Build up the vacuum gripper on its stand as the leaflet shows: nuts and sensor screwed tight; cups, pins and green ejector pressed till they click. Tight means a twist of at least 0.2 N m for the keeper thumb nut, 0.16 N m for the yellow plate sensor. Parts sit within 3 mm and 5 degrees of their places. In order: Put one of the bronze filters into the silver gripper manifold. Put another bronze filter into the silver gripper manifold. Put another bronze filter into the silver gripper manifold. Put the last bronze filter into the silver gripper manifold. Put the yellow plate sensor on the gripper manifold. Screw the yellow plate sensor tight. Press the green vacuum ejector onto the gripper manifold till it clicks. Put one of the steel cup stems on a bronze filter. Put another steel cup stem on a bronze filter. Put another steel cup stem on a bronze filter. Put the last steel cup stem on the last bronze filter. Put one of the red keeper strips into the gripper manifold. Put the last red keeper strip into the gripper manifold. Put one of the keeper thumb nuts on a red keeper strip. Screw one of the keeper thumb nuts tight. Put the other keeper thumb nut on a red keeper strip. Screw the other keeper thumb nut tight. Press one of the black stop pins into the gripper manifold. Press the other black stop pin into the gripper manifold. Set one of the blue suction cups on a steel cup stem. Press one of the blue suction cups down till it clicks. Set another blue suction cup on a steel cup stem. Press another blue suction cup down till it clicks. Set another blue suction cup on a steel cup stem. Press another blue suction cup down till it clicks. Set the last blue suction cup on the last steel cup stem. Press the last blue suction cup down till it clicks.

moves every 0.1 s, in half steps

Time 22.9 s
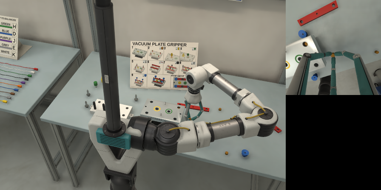C543 R552788508500600500537500407010t500487698i509505699m491506699e610718442

R384440510e476462589
R403468507
R429494505
R460508502
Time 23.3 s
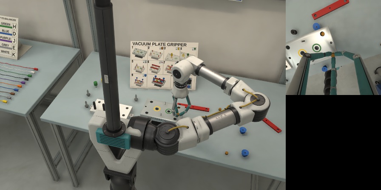C543 R537782510501600499537499407010t500487698i509505699m491506699e606713456

R479508500
hold
hold
R496500499
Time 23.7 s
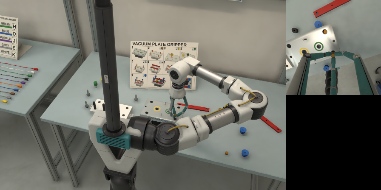C543 R534783510500600499537499407010t500487698i509505699m491506699e605713458

hold
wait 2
R497504497
R497512497
R497520497
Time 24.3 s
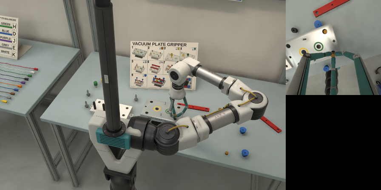C543 R534784510500600499537499407010t500487698i509505699m491506699e605714458

R497522497
R497520497
R496516499
R496512499
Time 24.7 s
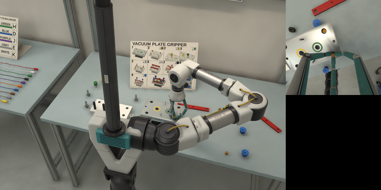C543 R534787510500600499537499407010t500487698i509505699m491506699e605715458

R498510499
hold
R499504497t500508497i488493495m512492495
R496500499500498500500t500503499i496498498m504497498
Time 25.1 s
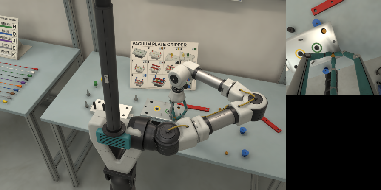C543 R534789510500600499537499407010t500487698i509505699m490506699e605716458

R496498499t500499500i501500500m499500500
R496496499t500499500i501501500m499501500
Rt500498500i501501500m498501500
R498494499t500498500i502501500m498501500
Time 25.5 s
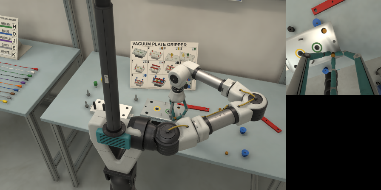C543 R534789510500600499538499407015t500485699i511506699m489507699e605716458

Rt500498500m498501500
Ri503502500m497502500
Ri503502500
Rt500499500m498501500
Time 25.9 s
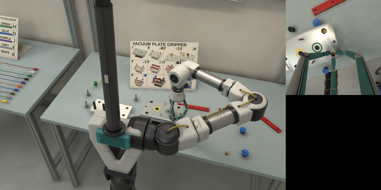C543 R534788510500600499538499407021t500483699i515509699m485509699e605716458

Rt500499501
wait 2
R511480506
R531468516t500497500i503502500m497501500
R566464536
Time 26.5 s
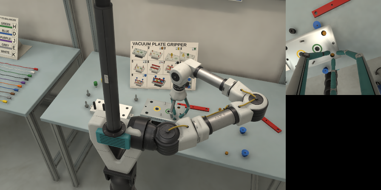C543 R537786511500600499538499407026t500480700i517510699m483510699e605716457

R597476551t500498500
R620490565
R631502570e512506462
R635512572503500499500
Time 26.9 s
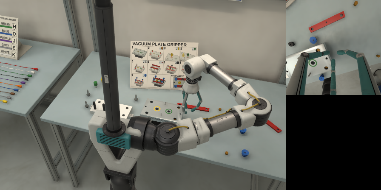C543 R555784521499600499538499407029t500479700i518511699m482510699e607717451

R635518572
R635522572
R635526572
R635530572
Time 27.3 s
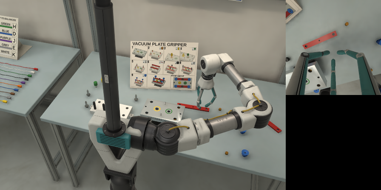C543 R576788533499600499537500407029t500479700i518511699m482510699e608718450

R633536569
R630544568
R623550564
R595558551
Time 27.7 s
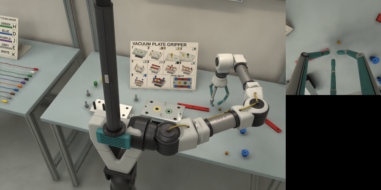C543 R594794543499600499537500407029t500479700i518511699m482510699e607721455

R566558536
R536546518
R516526509
hold
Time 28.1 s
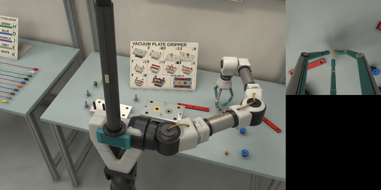C543 R603802547499600499537500407029t500479700i518511699m482510699e606724458

hold
hold
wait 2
R505500491
R511508487
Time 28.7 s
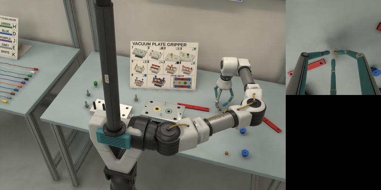C543 R603803547500600500537500407029t500479700i518511699m482510699e606724458

R511526487
R505542491t500503500i499499500m502499500
R499538496500498500500t500505500i497498500m504498500e500510500
Rt500505500
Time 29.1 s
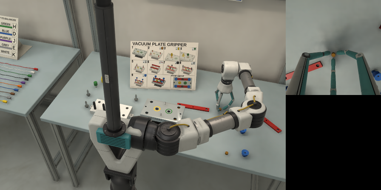C543 R605809546500600500538500407023t500483700i516509699m485509699e606726457

Rt500505500i497498500m504498500
Rt500505500i497498500m504498500
R499498497500502500500t500505500i497498500m504498500
Rt500505500i497498500m504498500
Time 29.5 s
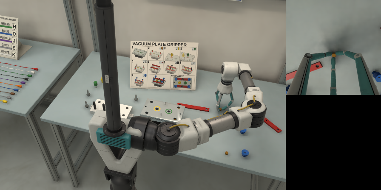C543 R605809546500600500538500407014t500489700i513508699m488507699e606725457

Rt500501500i497498500m500500501
R496498499t500503499i496498499m504498499
Rt500508496i490494496m511493495
Rt500510496i489494495m513492494
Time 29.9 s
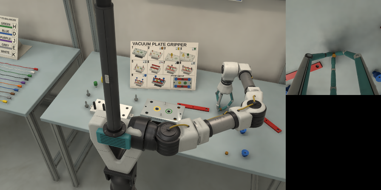C543 R605809546500600500537500407011t500490699i512507699m489506700e606725457

R494494498
R486476498
R469454499i488494496
R434436498m512493495
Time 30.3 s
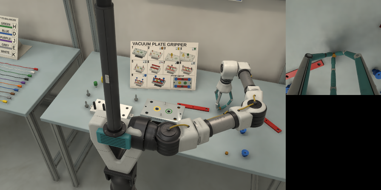C543 R603806546500600500537500407010t500491699i512507699m490506699e606725457

R398428497
R369430497t500509497i487493495m513493494
R356434497m514493494
R350442497
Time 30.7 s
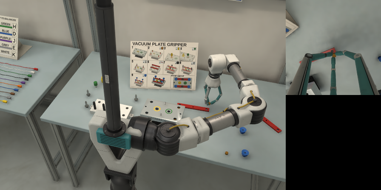C543 R586797546500600501537501407010t500491699i512507699m490506699e605721458

R349446494t500510497i486492495e484478537
R346448496m514492494e480476544
R344452495i485492494m515492494e472472554
R344454495t500510496
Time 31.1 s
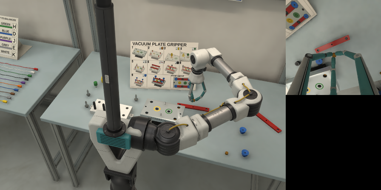C543 R560788545500600500537500407010t500491699i512507699m490506699e602717465

R344458495i484492494
R342460495t500511496m516491493
R342464495
R342466496i483491493m517491493
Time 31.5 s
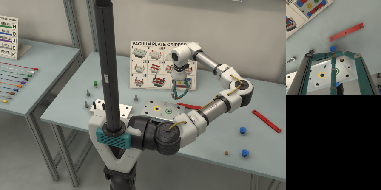C543 R537782545500600500537500407010t500491698i512507699m490506699e596713476

R342468496e437476581
R340474496e431476581
R346484496e427478578
R374504494
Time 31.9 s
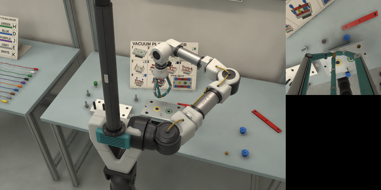C543 R513779544500600500537500407010t500491698i512507699m490506699e585709490

R407520496
R446524498
R471516497
hold
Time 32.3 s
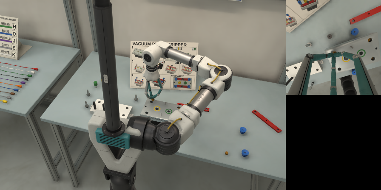C543 R504782544500600500537500407000t500495697i505503696m496503697e578710496

Rt500509497i490494496m511493495
hold
Rt500499502i502501503m499500503
Rt500499502
Rt500501502i500500503m500499502
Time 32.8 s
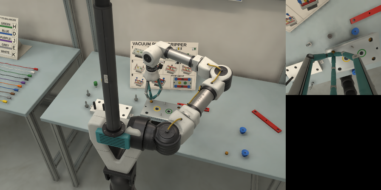C543 R503782544500600500537500407001t500494699i507504699m494504700e578710496

Rt500503500i497498501m503497500
Ri496497500
Rt500504498i496497498m505497498
R496496499t500507498i494496497m507495497
R496492499
R496488499t500506498
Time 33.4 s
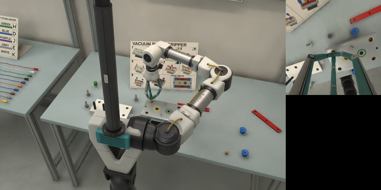C543 R503782544500600500537500407000t500496700i506503700m495504700e578710496

hold
hold
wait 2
Rt500502500i497498499m503497499
Rt500481505i515509505m484509505
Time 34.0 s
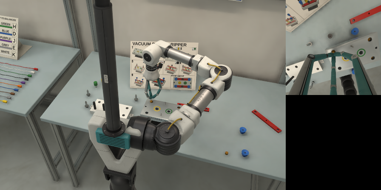C543 R503781544500600500537500407000t500495700i506503700m495504700e578709496

Rt500453507i545526507m454526507
Rt500423501i555532504m443533504
Ri553530496m444532495
R499498497t500462493i537521492m464520492
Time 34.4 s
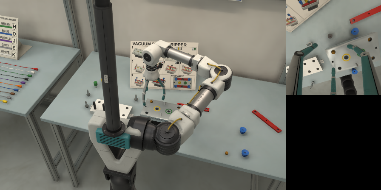C543 R503781544500600500537500407139t500420704i563537706m435538706e578709496

Rt500484495
hold
Ri502501499m498501499
R498498499500504500500t500505500i496498500m504498500
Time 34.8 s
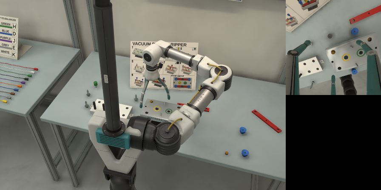C543 R503781544500600500537500407175t500404699i584548699m417548700e578709496

R498502499500510500500t500511500i491495500m509495500
R498504499500516500500t500512500i490494500m510495500
R496504499500522500500t500512500i490494500m509495500
R496502499500524500500t500512500i490494500m509495500
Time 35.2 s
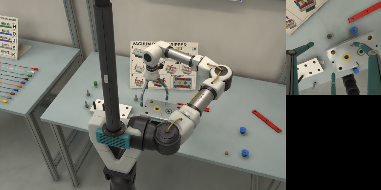C543 R504782544500600500531500405151t500419699i571541700m429541700e578710496

R496502499500526500500t500512500i490494500m509495500
R496502499500526500500t500512500i490494500m509495500
R498502499500528500500t500512500i490494500m509495500
R498502499500528500500t500512500i490494500m509495500
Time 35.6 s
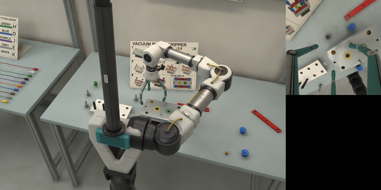C543 R503782544499600500517500402121t500435699i558533700m440535700e578710496

R498502499501528498500t500512500i490494500m509495500
R496502499501526498500t500512500i490494500m509494500
R496502499500526500500t500512500i490494500m509494500
R496502499500526500500t500512495i490494500m510494500
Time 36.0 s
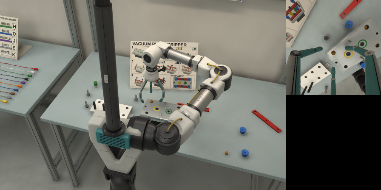C543 R503783544500600500503500400090t500452699i545526700m452527700e578710496

R499502497500528500500t500512484i490494493m510495500
R499502497500528500500t500512473i489494482m510494492
R498502499500526500500t500511475i490494472m511494481
R496502499500526500500t500511486i491495477m510494472
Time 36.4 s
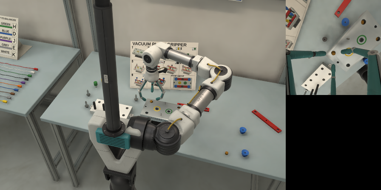C543 R503784544500600500488500401054t500469672i529516680m468519690e578710496

R496504499500526500500t500509495i492495487m509495477
R496504499500528500500t500503499i493496496m508495487
R499504497500528500500t500503500i497499499m507496496
R499504497500528500500i497499500m503498500
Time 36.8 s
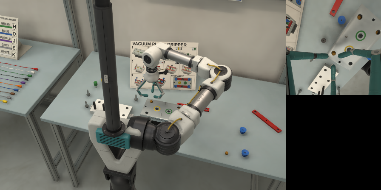C543 R503785544499600500474500403034t500477667i520511668m479512667e578710496

R499506497501526498500t500501500i498499500m501500500
R496506499501526498500i499499500m501500500
R496508499500526500500e501494498
R496508499500526500500m501499500e503498497
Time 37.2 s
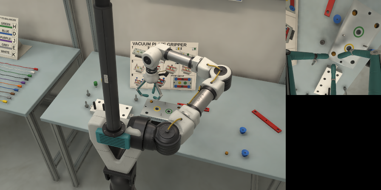C543 R503786544500600500460500408031t500478667i518511668m481511667e578710496

R498510499500528500500
R498514499500526500500
R498522499500526500500
R496528499500520500500
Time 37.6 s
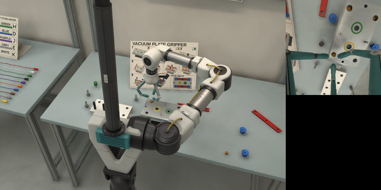C543 R503788544500600500448500415030t500478667i519511668m481511667e578710496

R497530497500514500500
R497530497
R498528499
R498526499
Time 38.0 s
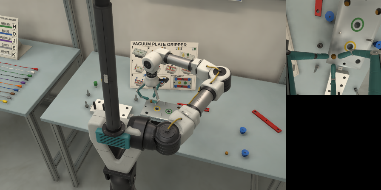C543 R503793544500600500443500418030t500478667i519511668m481511667e578712497

R498524499
R497520497
R497514497
hold
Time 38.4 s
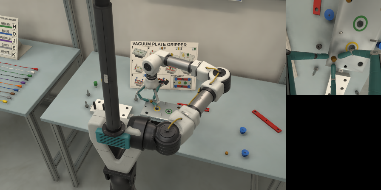C543 R503797544500600500443500418030t500478667i519511668m481511667e578714497

hold
R498500499t500500501
Rt500504501i496498500m504498500
hold
Rt500504500i496498500m504498500
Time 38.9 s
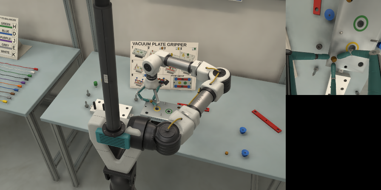C543 R503797544500600500443500418023t500482667i516509667m484509667e578714497

Rt500504500i496498500m504498500
Rt500504500i496498500m504498500
Rt500504501i496497500m504497500
Rt500499501i499500500m500499500
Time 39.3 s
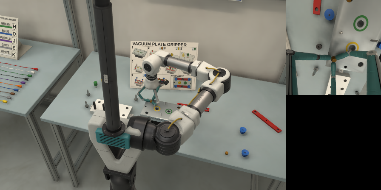C543 R503797544500600500443500418014t500487667i512507668m488507668e578714497

Rt500500499i497499498m503498498
Rt500502498i495498497m505498497
hold
Ri496498498m504498498
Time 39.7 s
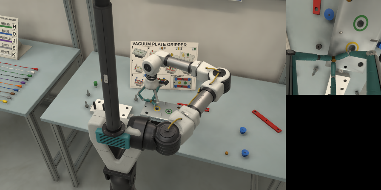C543 R503797544500600500443500418012t500489665i511506667m488506667e578714497

hold
hold
hold
R498494499
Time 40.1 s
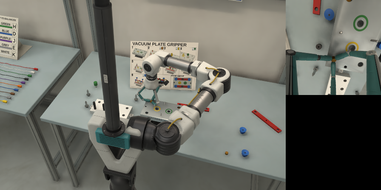C543 R503797544500600500443500418012t500489665i511506667m488506667e578714497

R498490499
R498484499
R498480499
R498476499
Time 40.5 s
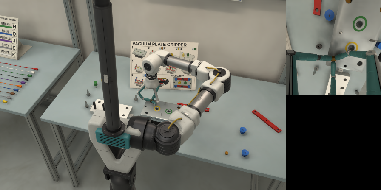C543 R503795544500600500443500418011t500489665i510505666m489506667e578714497

R496474499
R497480497
R497486497
hold
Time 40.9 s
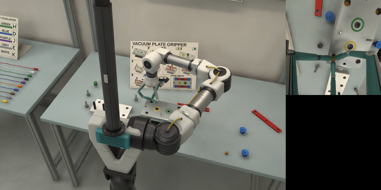C543 R503792544500600500443500418011t500489665i510505666m489506667e578712497

hold
hold
Ri498499499
R498498499
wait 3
